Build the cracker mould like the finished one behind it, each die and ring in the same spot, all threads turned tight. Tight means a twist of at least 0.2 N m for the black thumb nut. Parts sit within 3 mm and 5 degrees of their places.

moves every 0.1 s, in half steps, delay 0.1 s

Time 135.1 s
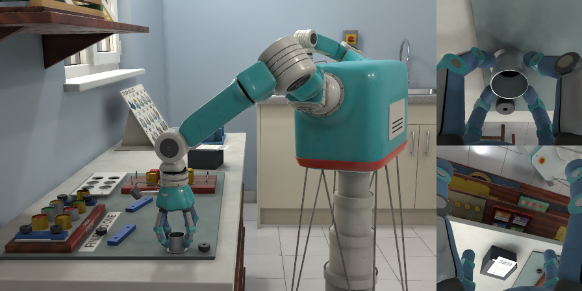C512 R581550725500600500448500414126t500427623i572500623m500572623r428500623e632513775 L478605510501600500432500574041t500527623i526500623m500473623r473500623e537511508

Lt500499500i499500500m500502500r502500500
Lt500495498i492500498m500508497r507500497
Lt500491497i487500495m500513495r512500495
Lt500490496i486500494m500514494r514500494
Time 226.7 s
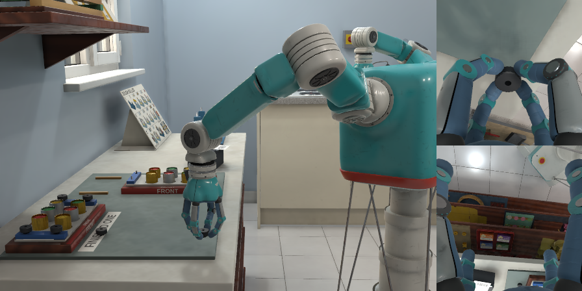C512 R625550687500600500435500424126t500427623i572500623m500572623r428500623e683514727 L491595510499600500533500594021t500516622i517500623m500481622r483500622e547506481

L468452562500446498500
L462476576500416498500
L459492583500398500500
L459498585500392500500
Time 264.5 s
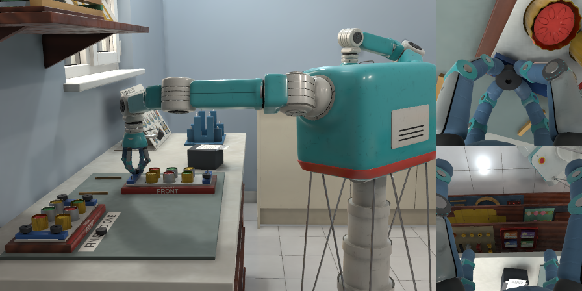C512 R618550708500600499424500435126t500427623i572500623m500572623r428500623e682514738 L431599644500600500594500465020t500516623i517500623m500482623r483500622e474533587

Lt500492496i489500495m500512494r511500495
Lt500501500i501500500m500499500r499500500
Lt500502500i502500500m500498500r498500500
L500498500t500503500i502500500m500498500r497500500
Lt500504500i503500500m500497500r497500500
Lt500509500i508500500m500493500r492500500
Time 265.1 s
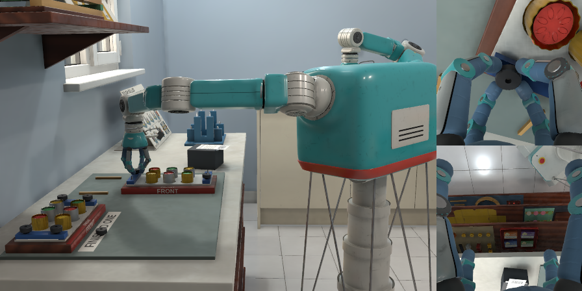C512 R618550708500600500424500435126t500427623i572500623m500572623r428500623e682514738 L431599644500600500594500465026t500519623i520500623m500480623r481500623e474533587

Li507500500
Lt500505500
hold
L502496498
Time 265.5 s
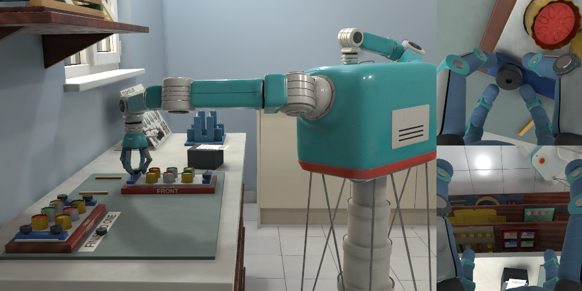C512 R618550708500600500424500435126t500427623i572500623m500572623r428500623e682514738 L431599644500600500594500465040t500527623i526500623m500474623r474500623e474533587

L502488498
L504478501
L512470504
L519466507500498500500
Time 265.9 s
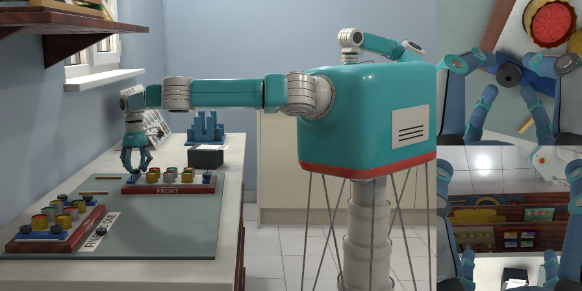C512 R618550708500600500424500435126t500427623i572500623m500572623r428500623e682514738 L431597644500600500594500465040t500527623i527500623m500473623r473500623e473531587

L533468512500482500500
L546474518500462500500
L556484521500432500500
L561492524500408500500
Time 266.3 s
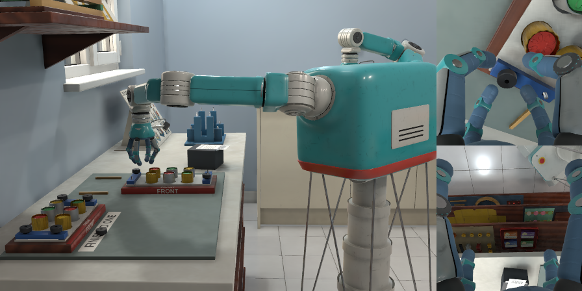C512 R618550708500600499424500435126t500427623i572500623m500572623r428500623e682514738 L441591648500600500600500493040t500527623i527500623m500473623r473500623e473527585

L563496526500398498500
L565496527500394498500
L565498525500394498500
L563498524500394500500
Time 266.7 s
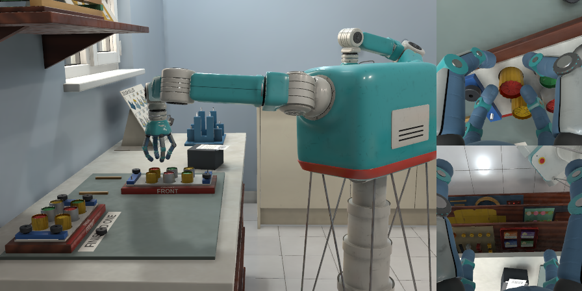C512 R618550708500600499424500435126t500427623i572500623m500572623r428500623e682514738 L453591653500600500583500556040t500527623i527500623m500473623r473500623e474526585

L559498524500392500500
L554498523500392500500
L548500520500394498500
L542502516500394498500
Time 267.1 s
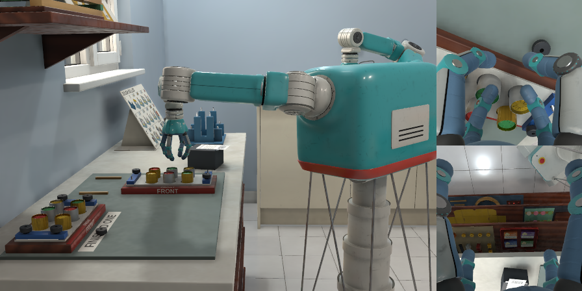C512 R618550708500600500424500435126t500427623i572500623m500572623r428500623e682514738 L465591658500600500519500598040t500527623i527500623m500473623r473500623e474526588

L535504513500394500500
L527506510500398500500e503494510
L517508506500418500500
L512506504500444500500
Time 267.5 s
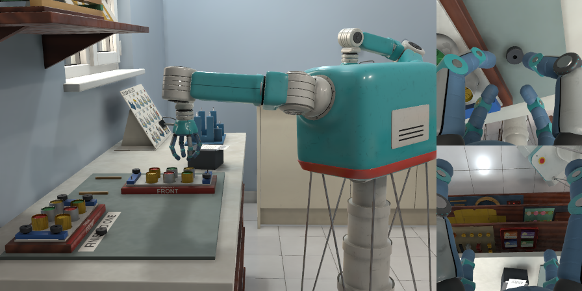C512 R618549708500600500424500435126t500427623i572500623m500572623r428500623e682513738 L471593661500600500447500585040t500527623i527500623m500473623r473500623e474525591

L506504501500472500500
hold
L500498498
hold
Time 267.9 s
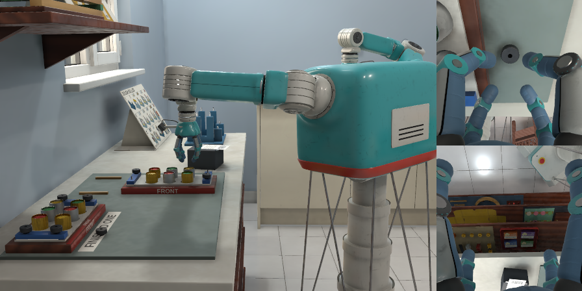C512 R618550708500600499424500435126t500427623i572500623m500572623r428500623e682513738 L472594662500600500433500574040t500527623i527500623m500473623r473500623e474525591

L500500498
L504514501
L506530501
L506542501
L504546499
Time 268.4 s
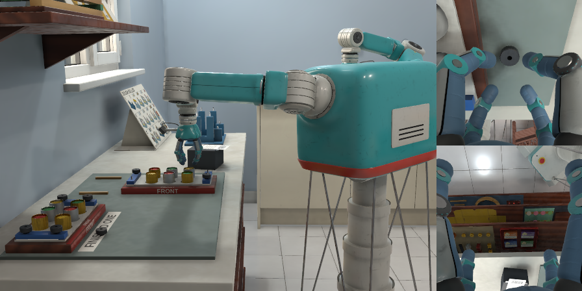C512 R618550708500600500424500435126t500427623i572500623m500572623r428500623e682513738 L473598662500600500433500574040t500527623i527500623m500473623r473500623e474528592

L502540498
L500532500
L502522500
L502516498
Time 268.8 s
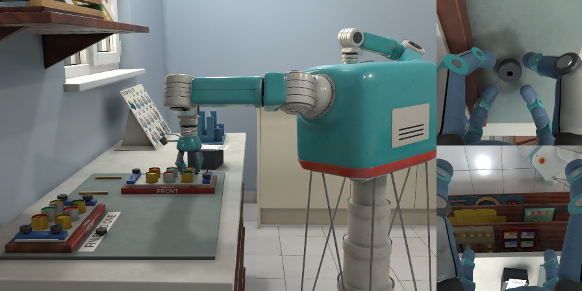C512 R618550708500600500424500435126t500427623i572500623m500572623r428500623e682513738 L473607662500600500433500574040t500527623i527500623m500473623r473500623e475532593

hold
hold
hold
Lt500492500i491500500m500508500r508500500
Lt500498500i497500499m500503499r502500500
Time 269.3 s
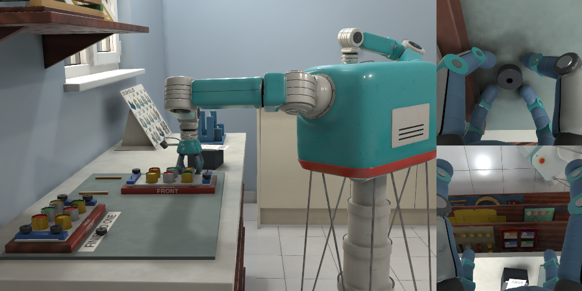C512 R618550708500600500424500435126t500427623i572500623m500572623r428500623e682513738 L473609662500600500433500574040t500527623i527500623m500473623r473500623e475533593

Lt500494498i490500497m500510497r509500497
Lt500489496i484500493m500517493r516500494
L500498500t500496501i497500501m500503501r503500501
Lt500503502i504500502m500496502r496500502
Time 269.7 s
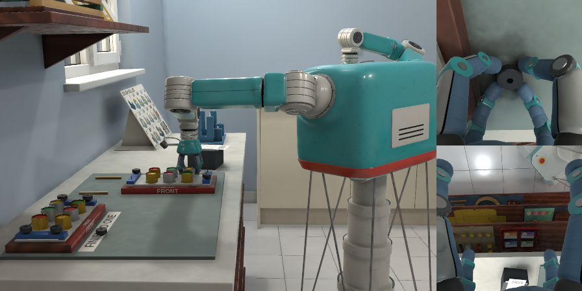C512 R618550708500600499424500435126t500427623i572500623m500572623r428500623e682513738 L473609662500600500433500574022t500519621i517500621m500483621r482500621e475533593

Lt500499499i496500499m500503499r504500499
Lt500493496i488500494m500512494r512500494
Lt500486493i480500490m500520490r520500490
Li482500491r518500491
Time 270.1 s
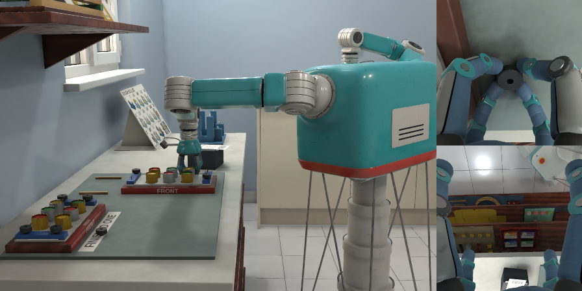C512 R618550708500600499424500435126t500427623i572500623m500572623r428500623e682513738 L473609662500600500433500574022t500519622i517500622m500483621r482500622e475533593

Lt500488495m500516492
hold
L502494498
L502490498
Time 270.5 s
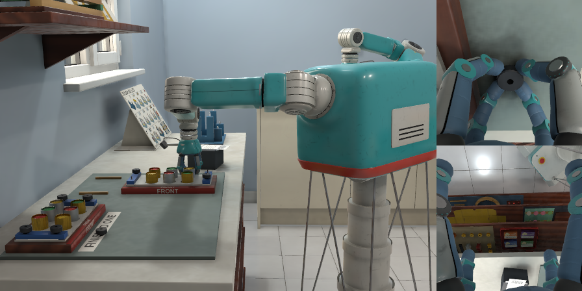C512 R618550708500600499424500435126t500427623i572500623m500572623r428500623e682513738 L473609662500600500433500574021t500518622i517500622m500484621r483500622e475533593

L500488500
L500488500
L500484498
L502476498
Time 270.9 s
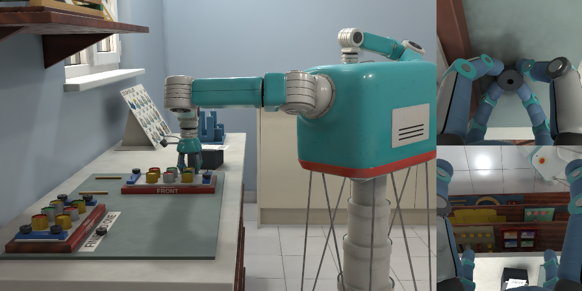C512 R618550708500600499424500435126t500427623i572500623m500572623r428500623e682513738 L473607662500600500433500574021t500518622i517500622m500484621r483500622e475532593

L502466498
L502456498
L505450495
L510450485
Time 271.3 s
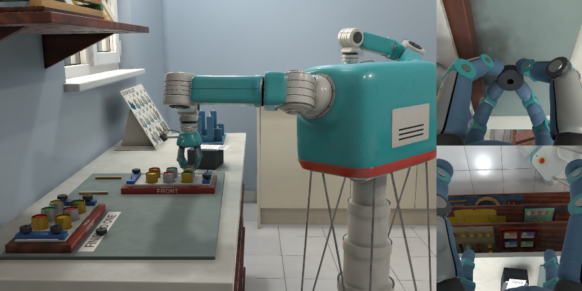C512 R618550708500600499424500435126t500427623i572500623m500572623r428500623e682513738 L474598661500600500433500574021t500518622i517500622m500484621r483500622e474528591

L519456474500490500500
L529464465500474500500
L533476460500450498500
L534488458500422498500e500480466
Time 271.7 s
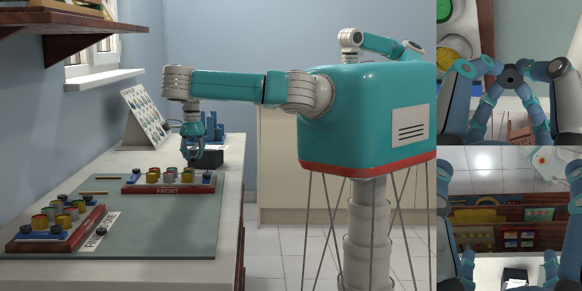C512 R618550708500600499424500435126t500427623i572500623m500572623r428500623e682513738 L479591655500600500420500559021t500518622i517500622m500484621r483500622e474523584

L532496458500404500500
L529496461498400500500
L526496467500398498500
L524500471500398498500
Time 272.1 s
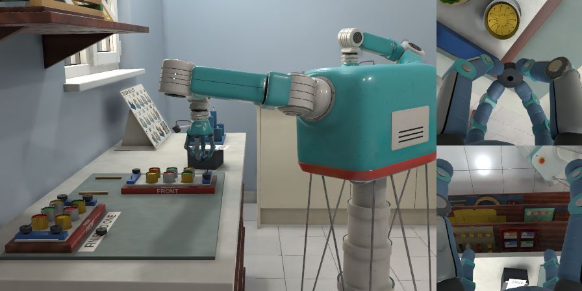C512 R618550708500600499424500435126t500427623i572500623m500572623r428500623e682514739 L485591648500600500400500501021t500518622i517500622m500484621r483500622e474520577

L519500474498398498500
L517500480498398500500
L512500483500412500500e501492490
L510500487500436500500
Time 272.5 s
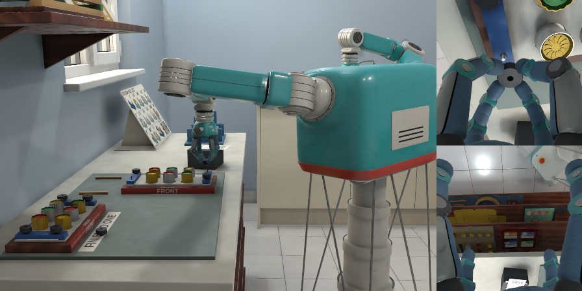C512 R618550708500600500424500435126t500427623i572500623m500572623r428500623e682514738 L489591642500600500431500428021t500518622i517500622m500484621r483500622e474519574

L507498493500462500500
L502500496500482500500
hold
hold
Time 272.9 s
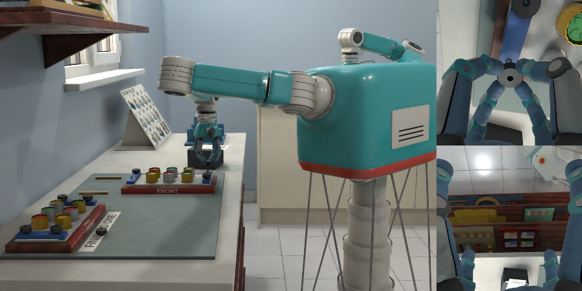C512 R618550708500600499424500435126t500427623i572500623m500572623r428500623e682514738 L490592641500600500445500417021t500518622i517500622m500484621r483500622e474519573

hold
L503508504
L503520508
L501522506
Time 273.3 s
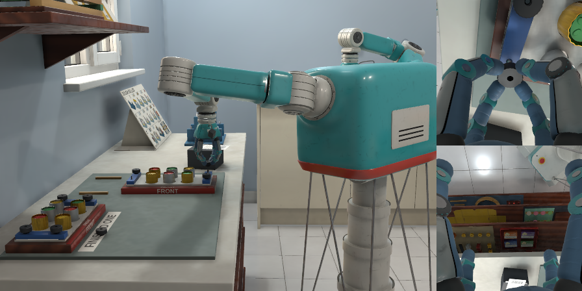C512 R618550708500600500424500435126t500427623i572500623m500572623r428500623e682514738 L490594642500600500445500417021t500518622i517500622m500484621r483500622e474520575

L502518502
L502512500
L502508500
L500508498
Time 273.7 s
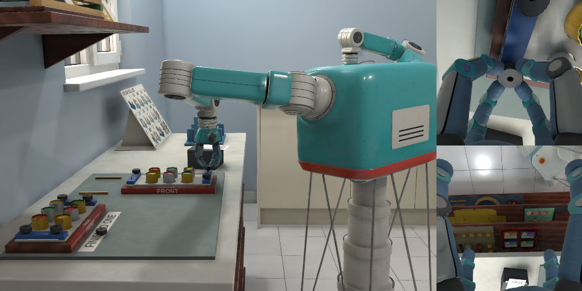C512 R618550708500600500424500435126t500427623i572500623m500572623r428500623e682514738 L490596643500600500445500417021t500518622i517500621m500484621r483500621e474522576

L500508498
hold
hold
L502498500500522500500t500485492i479500489m500520490r520500490
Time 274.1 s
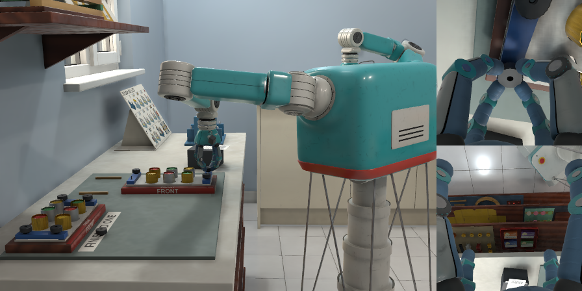C512 R618550708500600500424500435126t500427623i572500623m500572623r428500623e682514738 L490597643500600500443500418021t500518622i517500622m500484621r483500622e474522576

L502498500500550500500t500478486i470500479m500529480r530500480
L502498500500580500500t500476485i468500477m500531478r532500478
L502498500500604500500e500496500
L502498502502616500500
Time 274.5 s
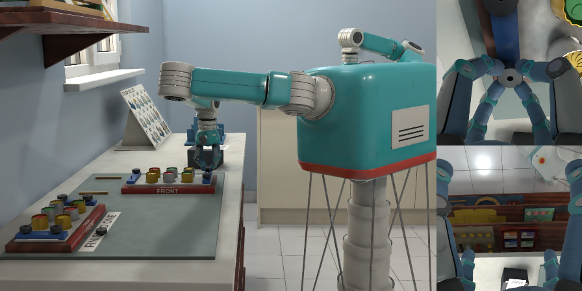C512 R618550708500600500424500435126t500427623i572500623m500572623r428500623e682514738 L490597643500600500409500458020t500518622i516500621m500485621r483500621e474522576

L502498502502616500500
L502496502500618500500
L502498502500618500500
L502498502502618500500e500500500
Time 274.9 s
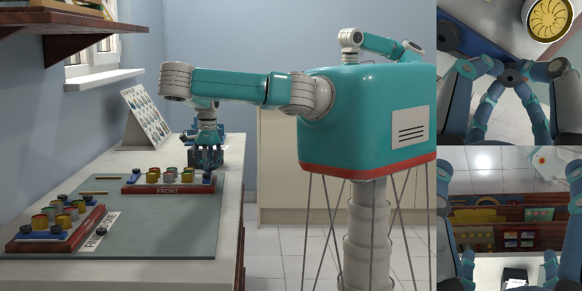C512 R618550708500600500424500435126t500427623i572500623m500572623r428500623e682514738 L490598642500600499409501541019t500517622i517500621m500484621r484500621e474523576

L502496502502618500500
L502498502502618502500
L501498504502620500500e501498506
L503496504502618500500
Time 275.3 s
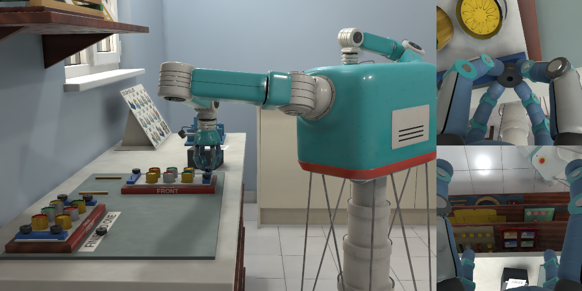C512 R618550708500600500424500435126t500427623i572500623m500572623r428500623e682514739 L490598642500600500474500597019t500517622i516500621m500484621r484500621e474522576

L504498502502616500500
L504498502502618500500
L504498502500618500500
L504498502500618500500e499500504
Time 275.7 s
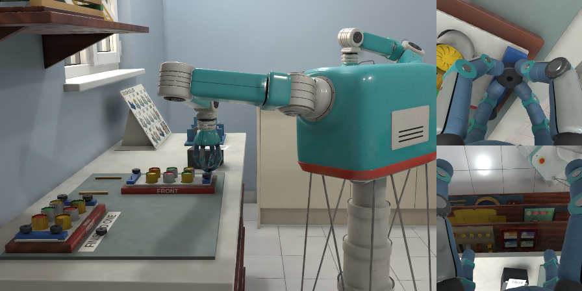C512 R618550708500600500424500435126t500427623i572500623m500572623r428500623e682514739 L489598642500600500556500583019t500517622i516500621m500484621r483500621e474523575

L504498502502618500500
L504498502502620500500
L504498502500618500500e500496502
L504498502500618500500
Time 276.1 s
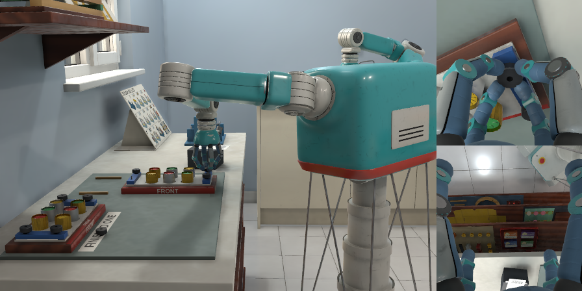C512 R618550708500600500424500435126t500427623i572500623m500572623r428500623e682514738 L489598643500600500600500500019t500517622i516500621m500484621r483500622e474522576

L504498502502618500500
L504498501502618500500
L504498501500618500500
L504498501500618502500e500498502
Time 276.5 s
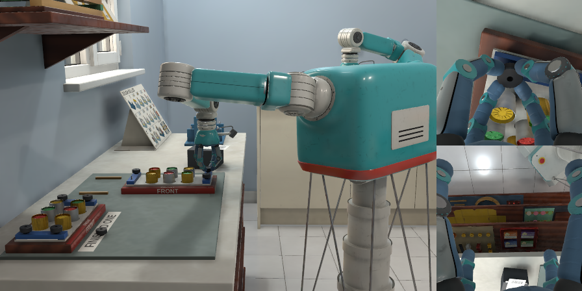C512 R618550708500600500424500435126t500427623i572500623m500572623r428500623e682514738 L490598643500600500572500431019t500517622i516500621m500484621r483500622e473523576

L504498501502620500500
L504498501500620500500
L502498500500610500500
L502498500500570500500
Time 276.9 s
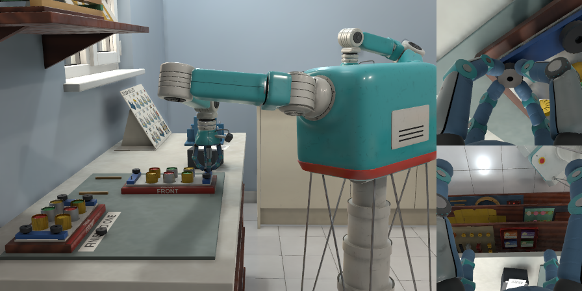C512 R618550708500600500424500435126t500427623i572500623m500572623r428500623e682514738 L490598643500600500489500401019t500517622i516500621m500484621r483500622e473523576

hold
L502498500500504500500
hold
Lt500483490i475500485m500524485r524500485
L502498500500496500500t500494497i491500496m500509496r509500496
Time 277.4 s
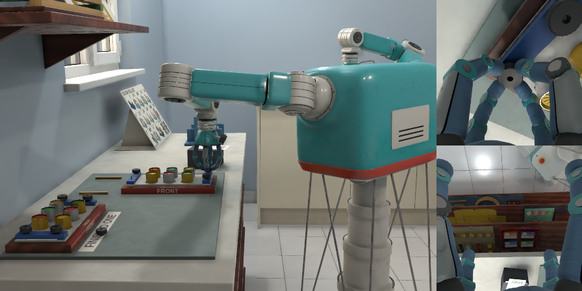C512 R618550708500600500424500435126t500427623i572500623m500572623r428500623e682514738 L490598643500600500484500401020t500517622i516500621m500484621r483500622e473523576

L502498500500490500500t500501500i501500500m500499500r499500500
L502498500500474500500t500502500i502500500m500498500r498500500e500494500
L502500500500452500500t500502500i503500500m500497500r498500500
L502500500500420500500t500503500i503500500m500497500r497500500
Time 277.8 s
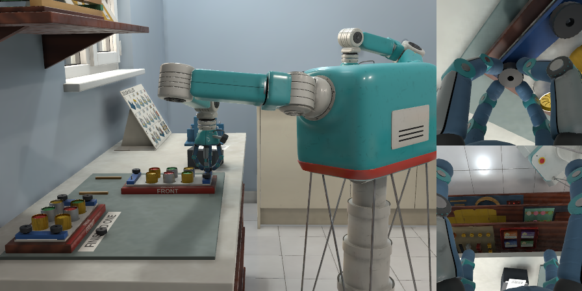C512 R618550708500600500424500435126t500427623i572500623m500572623r428500623e682514739 L490598643500600500498500400024t500520622i518500622m500482622r480500622e474523576

L500500498500396500500
L500498498500384500500
L500496498500382500500i502500500m500497500r499500500e500498500
L500498500500382498500t500501501i503500501m500496501r498500501
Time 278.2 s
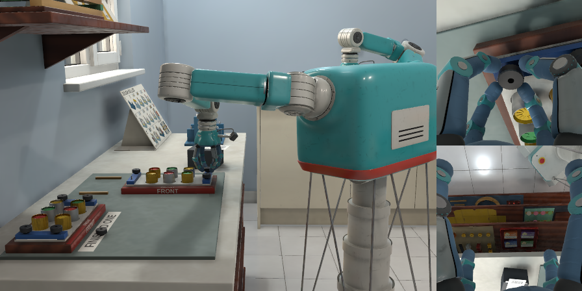C512 R618550708500600500424500435126t500427623i572500623m500572623r428500623e682514738 L490598643500600500568500426029t500523622i521500622m500480622r478500622e473523576

L500498500502382498500i503500501
L502500498500382500500t500502501i503500501m500497501r498500501e500498500
L502498498500382500500r498500500
L502498500500382500500
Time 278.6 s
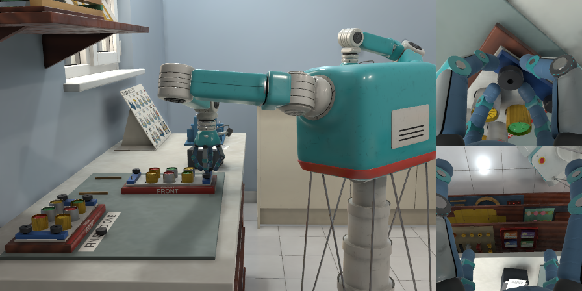C512 R618550708500600500424500435126t500427623i572500623m500572623r428500623e682514738 L490598643500600500599500515035t500524623i524500623m500476623r476500623e473523576

L500498498500382500500i501500500
L500498498500382500500m500499500e500498500
L500498498500382500500
L500496500500382498500
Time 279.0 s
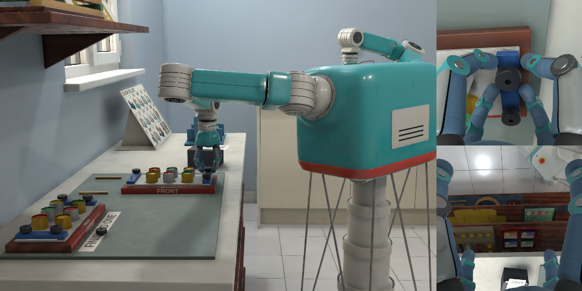C512 R618550708500600500424500435126t500427623i572500623m500572623r428500623e682514738 L490598643500600500561500579036t500525623i525500623m500475623r475500623e473523576

L500496500500380498500e500494498
L500498498500382500500
L502498498500382500500
L502498498500382500500
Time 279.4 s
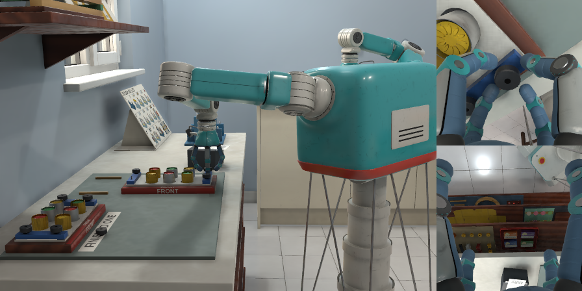C512 R618550708500600499424500435126t500427623i572500623m500572623r428500623e682514738 L490598643500600500478500598036t500525623i525500623m500475623r475500623e474523576

L500498498500382500500
L502496500500382498500e500498500
L502496500500380498500
L500496500500382500500
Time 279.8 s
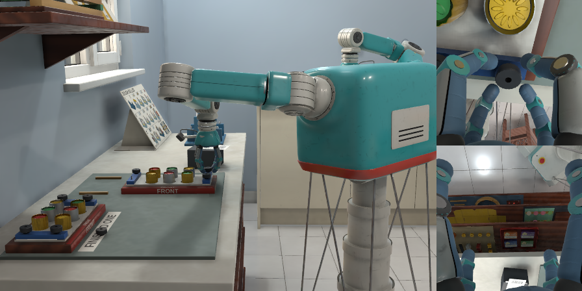C512 R618550708500600500424500435126t500427623i572500623m500572623r428500623e682514738 L490598643500600501411500546036t500525623i525500623m500475623r475500623e473523576

L500498498498382500500
L500498500500382498500e500498500
L502498500500382498500
L502498498500382500500
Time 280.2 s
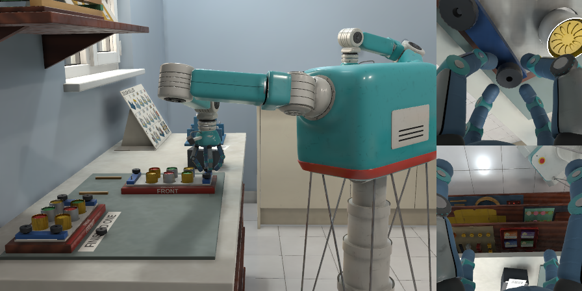C512 R618550708500600500424500435126t500427623i572500623m500572623r428500623e682514738 L490598643500600501408501461036t500525623i525500623m500475623r475500623e473523576

L500498498498390500500e500500502
L500496500500430500500
hold
L502498498500496500500
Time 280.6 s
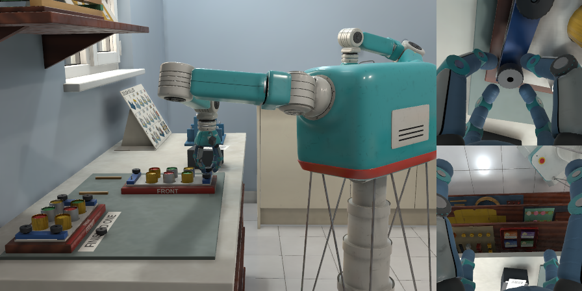C512 R618550708500600500424500435126t500427623i572500623m500572623r428500623e682514738 L490598643500600500449500414036t500525623i525500623m500475623r475500623e473523576

hold
hold
L500498500500504500500t500495500i496500500m500504500r504500500
L500498500500508500500t500494500i495500500
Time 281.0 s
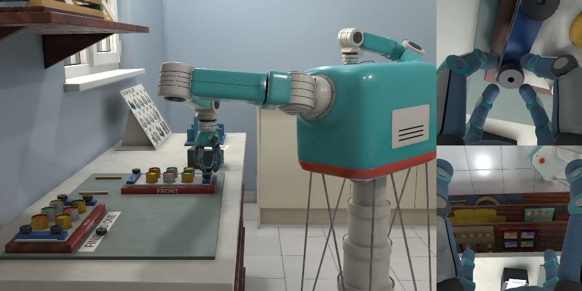C512 R618550708500600500424500435126t500427623i572500623m500572623r428500623e682514738 L490598643500600500449500414035t500524623i524500623m500475623r475500623e473523576

L500496498500516500500t500494500m500505500r505500500
L500496498500530500500i495500500m500505500r505500500
L502498500502564500500t500500499i495500500m500505500r505500500
L502498500502600500500t500497499i499500500m500501500r501500500e501496504
